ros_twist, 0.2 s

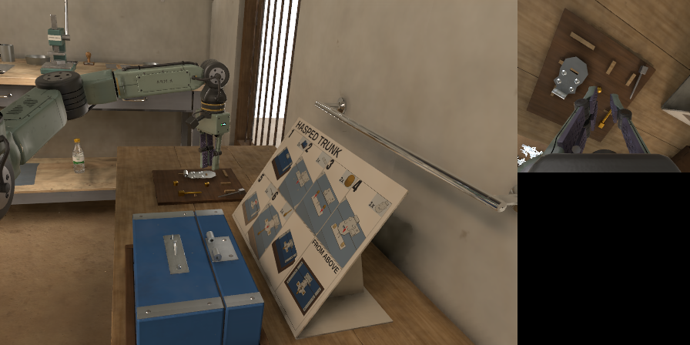R 689 388 887, 2 0 -100, 51 -86 1, 21. Base. Camera 463 -650 1298, 31 87 -38, 95 -30 10

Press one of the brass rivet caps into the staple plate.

twist: {linear: {x: 0.015, y: 0.052, z: -0.013}, angular: {x: -0.02, y: 0.07, z: -0.07}}
gripper: {position: 0.021}
cmd_vel: {linear: {x: 0.000, y: 0.000}, angular: {z: 0.00}}
